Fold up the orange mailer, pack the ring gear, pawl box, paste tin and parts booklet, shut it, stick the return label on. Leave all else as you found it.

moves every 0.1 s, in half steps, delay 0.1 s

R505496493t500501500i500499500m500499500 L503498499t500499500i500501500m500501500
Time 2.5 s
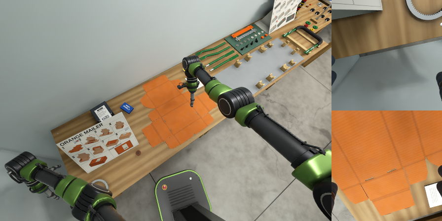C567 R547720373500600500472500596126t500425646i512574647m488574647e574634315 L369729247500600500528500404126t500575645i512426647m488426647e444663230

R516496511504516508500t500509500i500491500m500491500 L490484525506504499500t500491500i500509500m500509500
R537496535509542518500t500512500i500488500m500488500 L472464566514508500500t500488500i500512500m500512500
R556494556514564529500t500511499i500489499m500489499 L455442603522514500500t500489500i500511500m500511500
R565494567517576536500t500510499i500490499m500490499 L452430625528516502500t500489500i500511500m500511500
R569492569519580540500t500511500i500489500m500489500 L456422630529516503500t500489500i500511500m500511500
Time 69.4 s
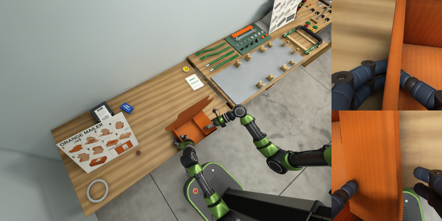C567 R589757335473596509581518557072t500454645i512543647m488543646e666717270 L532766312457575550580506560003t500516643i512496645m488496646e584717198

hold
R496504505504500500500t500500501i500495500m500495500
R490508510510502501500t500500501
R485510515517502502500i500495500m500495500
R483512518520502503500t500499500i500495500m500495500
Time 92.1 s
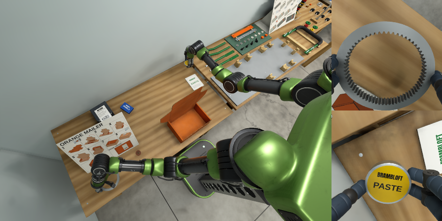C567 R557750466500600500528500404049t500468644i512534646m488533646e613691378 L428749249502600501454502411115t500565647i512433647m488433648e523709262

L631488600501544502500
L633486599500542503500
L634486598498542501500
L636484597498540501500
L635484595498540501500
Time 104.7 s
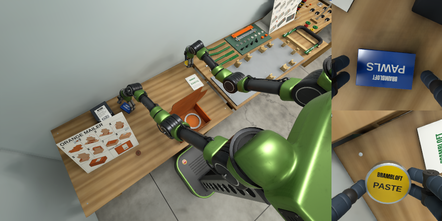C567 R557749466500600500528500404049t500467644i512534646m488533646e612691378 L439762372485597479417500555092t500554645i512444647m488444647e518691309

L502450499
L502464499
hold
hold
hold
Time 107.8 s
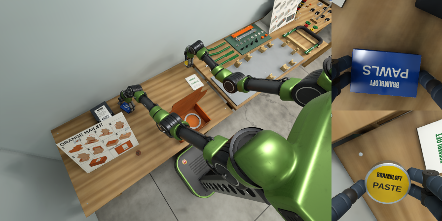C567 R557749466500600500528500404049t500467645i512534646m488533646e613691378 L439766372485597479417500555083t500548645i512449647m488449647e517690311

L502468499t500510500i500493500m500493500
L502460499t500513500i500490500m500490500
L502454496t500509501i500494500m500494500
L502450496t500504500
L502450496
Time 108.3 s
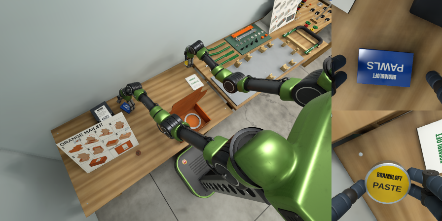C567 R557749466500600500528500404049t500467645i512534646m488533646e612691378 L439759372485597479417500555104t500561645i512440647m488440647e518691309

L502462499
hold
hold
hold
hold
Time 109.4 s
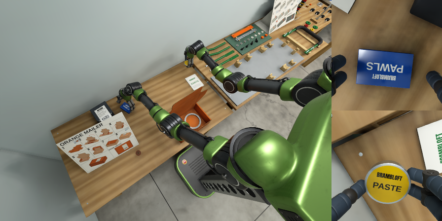C567 R557749466500600500528500404049t500467645i512534646m488533646e612691378 L439761372486597478416500555104t500561645i512440647m488440647e517690310

L503526498
hold
hold
Lt500495501i500503500m500503500
Lt500487501i500510500m500511500
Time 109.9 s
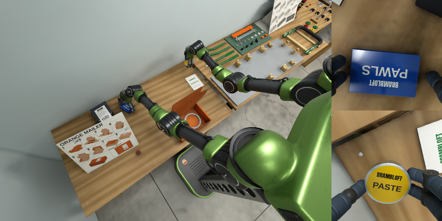C567 R557749466500600500528500404049t500467645i512534646m488533646e613691378 L439767373486597478416500555104t500561645i512440647m488440647e516688312

Lt500487500i500511499
Lt500489500i500510500m500511500
Lt500500499i500500499m500501500
Lt500489500i500508501m500509500
Lt500476497i500518499m500518499
Lt500468495i500525499m500525498
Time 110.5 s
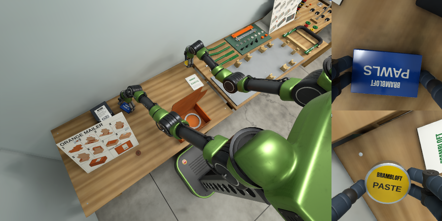C567 R557749466500600500528500404049t500467645i512534646m488533646e612691378 L439767373486597478416500555082t500549645i512450647m488450647e516688312

Li500524498m500525498
Lt500467494i500528497m500529497
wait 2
L500492497t500483499i500514500m500515500
L500486497t500499500i500500501m500500501
L500482497t500501500i500498500m500498500
L503480498t500503500i500498500m500498500
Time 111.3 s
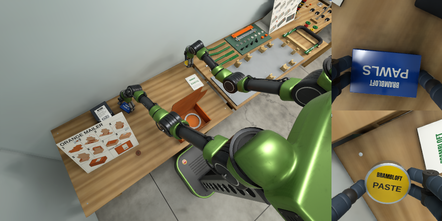C567 R557749466500600500528500404049t500467645i512534646m488533646e613691378 L439766373486597479416500555081t500547645i512449647m488449647e516689311

L503476498t500503500i500497500m500497500
L503468498t500510500i500493500m500493500
L503460498t500512500i500491500m500491500
L503452498i500495499m500495499
L502448496
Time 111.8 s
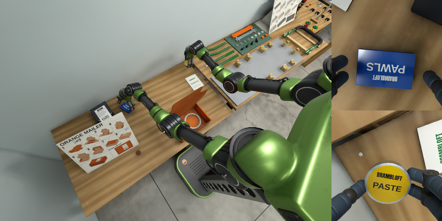C567 R557749466500600500528500404049t500467645i512534646m488533646e613691378 L439761373486597479416500555101t500559645i512441647m488441647e518690310

L502450496t500501500
L502464496
L502480499
hold
hold
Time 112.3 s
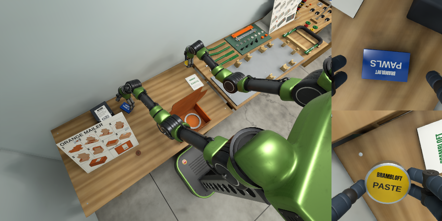C567 R557749466500600500528500404049t500467645i512534646m488533646e612691378 L439754372486597479416500555103t500561645i512440646m488440646e519692309

hold
hold
L500522497
L499544498
L499558498
L502556499500498500500
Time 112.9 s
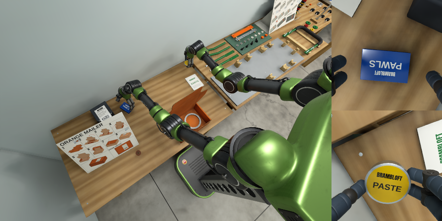C567 R557749466500600500528500404049t500467645i512534646m488533646e612691378 L439756373486597478416500555103t500561645i512440646m488440646e518691310

L502550499
L502540499
L503526498
hold
hold
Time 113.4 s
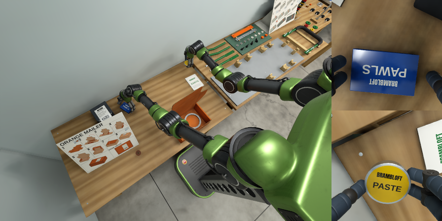C567 R557749466500600500528500404049t500467645i512534646m488533646e613691378 L439767373486597478416500554103t500561645i512440646m488440646e516687312

Lt500495500i500505500m500505500
Lt500488500i500513500m500513500
Lt500488500i500513500m500513500
Lt500488500i500511500m500512500
Lm500506500
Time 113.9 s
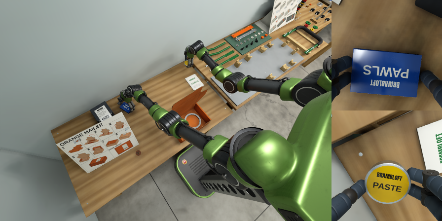C567 R557749466500600500528500404049t500467645i512534646m488533646e613691378 L439767373486597478416500554084t500551645i512451646m488450646e516687312

Lt500481499i500514500m500514500
Lt500469495i500523498m500523498
Lt500468495i500525498m500525498
Lt500466494i500528497m500528497
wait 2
L502470496
L502440496
L507400490
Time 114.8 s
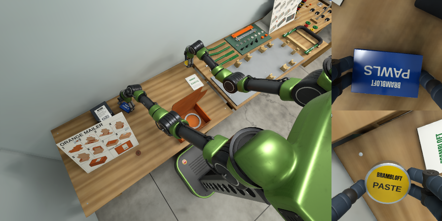C567 R557749466500600500528500404049t500467645i512534646m488533646e613691378 L439765373486597478416500554078t500548645i512452646m488452646e516688312

L519380479499498498500
L548394451495496496500
L579424421492492496500
L600448399492490496500
L607454389494488499500
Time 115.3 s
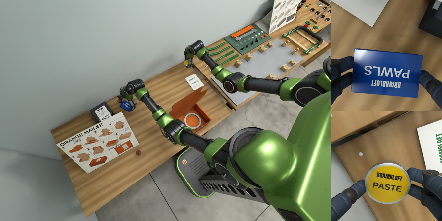C567 R557749466500600500528500404049t500467645i512534646m488533646e613691378 L446746365487596476415502552078t500548645i512452646m488452646e523697304

L604452381496488501500
L599450377496486505500
L594450374499484508500
L593452372498484511500
L598456373498484511500
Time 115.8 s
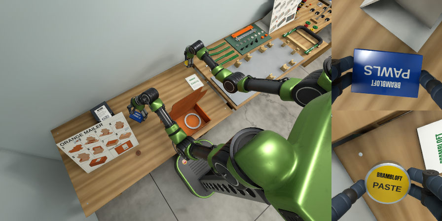C567 R557749466500600500528500404049t500467645i512534646m488533646e612691378 L466736341486596474410499544078t500548645i512452646m488452646e540711286

L605462378497486510500
L617470389496490505500
L627478402495494503500
L639488420494498502500
L648498438494502499500
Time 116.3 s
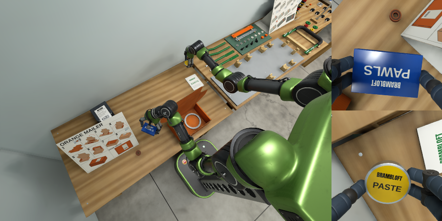C567 R557749466500600500528500404049t500467645i512534646m488533646e612691378 L489730318483594472407494538078t500548645i512452646m488452646e557717265

L653508469497506500500
L654518498502510499500
L648530532504514499500
L641540556508516497500
L634548574507518493500
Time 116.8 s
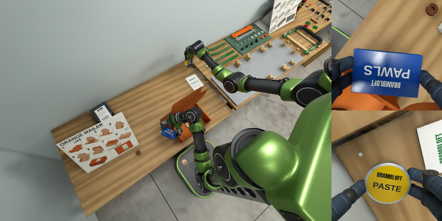C567 R557749466500600500528500404049t500467645i512534646m488533646e612691378 L519732315480594473410493543078t500548645i512452646m488452646e565716246

L623556579508518487500
Ri500473491 L598570568504516485500
L569586549501512484500
L540598528
L521604512
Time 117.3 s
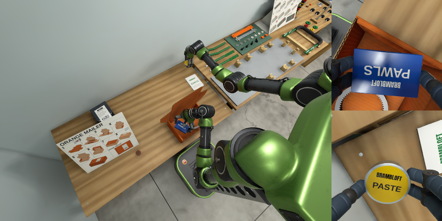C567 R557749466500600500528500404049t500467645i512533646m488532646e612691378 L540746329485596478415499553078t500548645i512452646m488452646e560716249

L508596501
L503582498
L502564499
L502546499
L502528499
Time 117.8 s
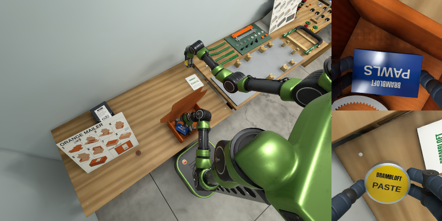C567 R557749466500600500528500404049t500466645i512533646m488532646e612691378 L541763330486597478415500553078t500548645i512452646m488452646e560716247

L500514497t500475497i500521498m500521498
L500504497t500491500i500507500m500507500
Lt500501500i500499500m500499500
Lt500502500i500498500m500498500
Lt500503500i500497500m500497500
Lt500503500i500496500m500496500
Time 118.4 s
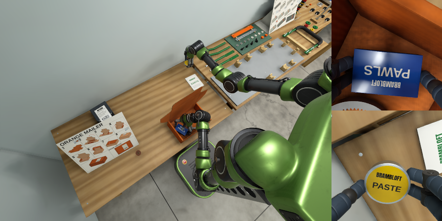C567 R557749466500600500528500404049t500466645i512533646m488532646e612691378 L541766330486597478415500553083t500550645i512450646m488450646e560716246

Lt500505500i500496500m500496500
Lt500503500i500498500m500498500
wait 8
L500500500
hold
hold
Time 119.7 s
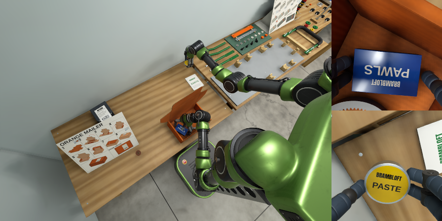C567 R557749466500600500528500404049t500466645i512533646m488532646e612691378 L541766330486597478415500553091t500555645i512447646m488446646e560716246

hold
R522494452502496499500 L499470498
R541490406502492499500 L499438498
R561488365502490499500 L499394498
R568480355503490500500 L497368492
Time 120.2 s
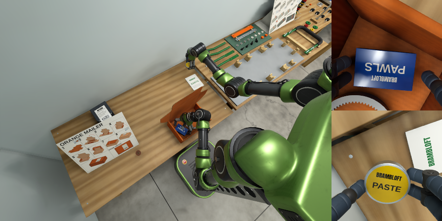C567 R560749461500600500529500404049t500466645i512533646m488532646e615696373 L541763330486597478415500553091t500555645i512447646m488446646e560716247

R570480351504490502500 L476372466505490504500
R567480353503490505500 L447398437510480507500
R566482352505490504500 L412434418511464509500
R566480352508492504500 L382458415513454508500
R572478353511494502500 L364474423511448502500
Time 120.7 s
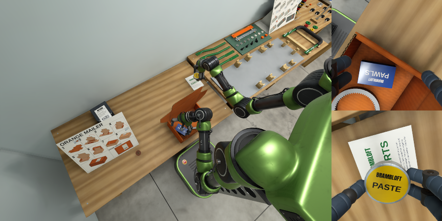C567 R574745429497600505537505407049t500466645i512533646m488532646e632713347 L532739321486597482410495542091t500555645i512447646m488446646e561716243

R574476356513496501500 L352480431510446497500
R579474360514498500500 L348484439508448494500
R577472361516498498500 L345486441505448494500
R570474357516498498500 L345486441498448494500
R556478352513496498500 L345486439492446496500
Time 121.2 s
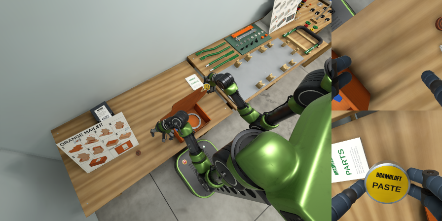C567 R587741403496599514539514409049t500466645i512533646m488532646e654717322 L505736309495599485401496510091t500555645i512447646m488446646e568716249

R533486346510492497500 L344484440484444494500
R505492346508488497500 L351482447481444494500
R463496359508484497500 L392484462485460496500
R425500374506482498500 L439490480
R396504390499476498500 L479496491496492501500
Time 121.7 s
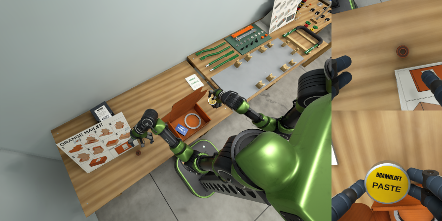C567 R592738373497597522544521413049t500466645i512533646m488532646e678712313 L476733298507597477404501473091t500555645i512447646m488446646e550716268

R382508397487468495500
R377516404471452491500
R380526411461440486500
R406550434465448488500
R442572460475466493500
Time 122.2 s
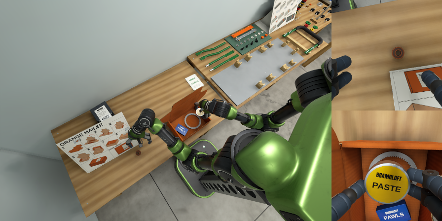C567 R570741352497599512566510425049t500466645i512533646m488532646e664716324 L473732297508597476405500470091t500555645i512447646m488446646e548716270

R474592481486484498500
R494600492
R502592496
R503578498t500530491i500474492m500478495
R502560499
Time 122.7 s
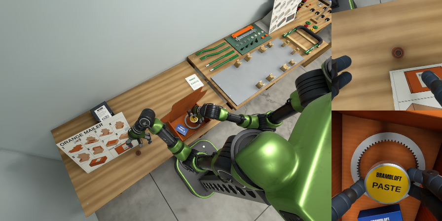C567 R562759347500600500576500435049t500466645i512533646m488532646e660717324 L473732297508597476405500470091t500555645i512447646m488446646e548716270

R500546500
R502528499
R502514499t500523494i500480495m500483496
Rt500508499i500493499m500494499
Rt500499500i500501500m500501500
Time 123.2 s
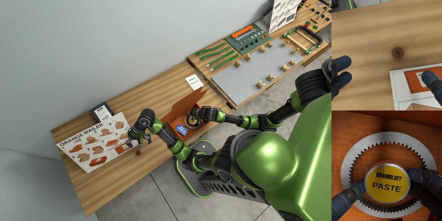C567 R562767347500600500576500436049t500466645i512533646m488532646e661716323 L473732297508597476405500470091t500555645i512447646m488446646e548716270

Rt500498500i500502500m500502500
Rt500497500i500503500m500503500
Rm500503500
Ri500502500m500502500
Rt500499500m500502500
Rt500499500
hold
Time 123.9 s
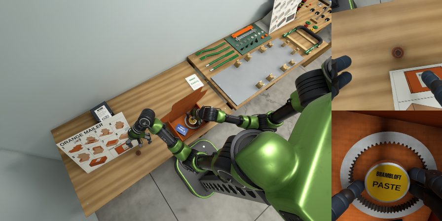C567 R562767347500600500576500436058t500462645i512537646m488537646e661716323 L473732297508597476405500470091t500555645i512447646m488446646e548716270

Rm500501500
Rt500499500
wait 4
R503500500
hold
hold
R502472499
R502440499
R500398500
R507372500t500496500i500505500m500505500
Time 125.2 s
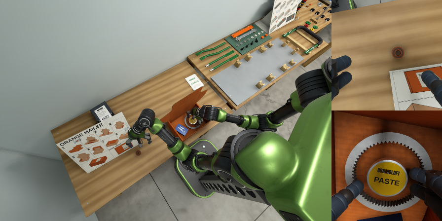C567 R562762347500600500576500435059t500461645i512537646m488537646e661716323 L473732297508597476405500470091t500555645i512447646m488446646e548716270

R534370503501510502500t500487500i500513500m500513500
R566384507501520504500t500480500i500521500m500520500
R604420521500534507500t500478500i500521500m500525500
R628454538499542508500t500482500i500518500
R641486559496550508500t500489500i500511500m500511500
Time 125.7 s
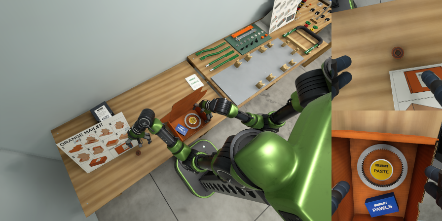C567 R573739349496600500568503427104t500439646i512559646m488561647e664716323 L472733297508597476405500470091t500555645i512447646m488446646e548716270

R637504574495552506500i500506500 L503498500
R616514597492556506500
R591516617492560506500
R559512637492560506500
R534508650493558505500
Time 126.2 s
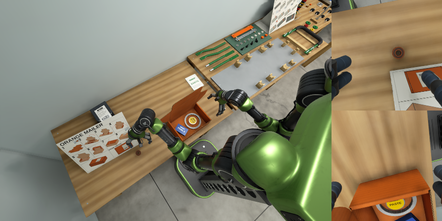C567 R597740367490599497536501407120t500431646i512568646m488568647e678711309 L473732297508597476405500470091t500555645i512447646m488446646e548716270

R515504659494558502500
R500504662494562499500
R484506659493570493500
R466508655493578490500
R443508647493588487500
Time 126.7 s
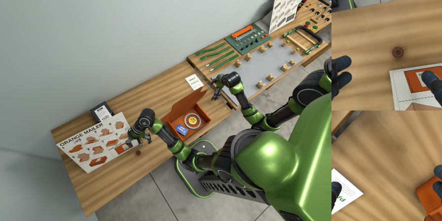C567 R598742398489599496492495400120t500431646i512568646m488568647e656717318 L473732297508597476405500470091t500555645i512447646m488446646e548716270

R423506636497594485500
R412502627498598484500
R407500618500598486500
R415506605502590486500
R425518588505578489500
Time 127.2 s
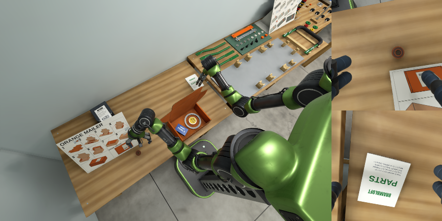C567 R582744426496600497432495427120t500431646i512568646m488568647e630712349 L472732297508597476405500470091t500555645i512447646m488446646e548716270

R452548557506552491500
R477574529505528497500
R495566506
R502538499
hold
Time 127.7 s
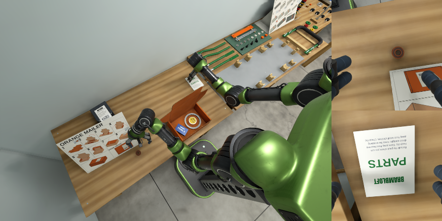C567 R574753435501600500413500450120t500431646i512568646m488568647e616703362 L472732297508597476405500470091t500555645i512447646m488446646e548716270

R502504499
hold
hold
R502522499
R503544498498500501500
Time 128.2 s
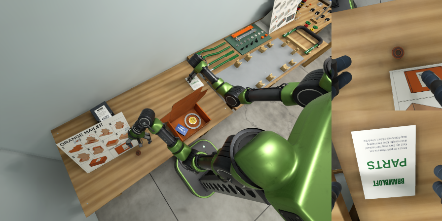C567 R574755435500600500413500450120t500431646i512568646m488568647e617703362 L473732297508597476405500470091t500555645i512447646m488446646e548716270

R504560495
R505558497500500503500
R503550498
R503542498
R502526499
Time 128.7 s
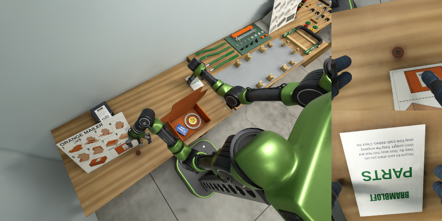C567 R574766435499600500413499450120t500431646i512568646m488568647e617703362 L473732297508597476405500470091t500555645i512447646m488446646e548716270

hold
hold
R502500499
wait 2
R502502499
R502504499
R502508499
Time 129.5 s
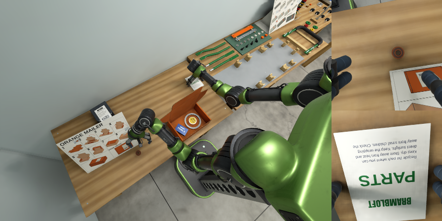C567 R574769435499600500413499450120t500431646i512568646m488568647e617703362 L473732297508597476405500470091t500555645i512447646m488446646e548716270

R502510499
Rt500508500i500491500m500492500
Rt500512500i500487500m500488500
Rt500513500i500487500m500488500
R503508498t500508501i500497501m500496501
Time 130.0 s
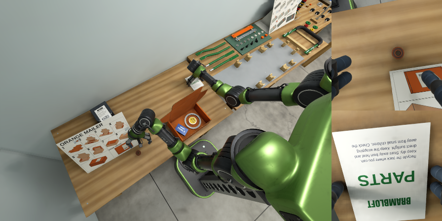C567 R574769435499600500414499450113t500434645i512564646m488565646e617703362 L473732297508597476405500470091t500555645i512447646m488446646e548716270

Rt500507501i500494501m500495501
R505510497t500511502i500491502m500491502
Rt500513502i500489501m500489501
hold
R505510497i500490501
Ri500490501
hold
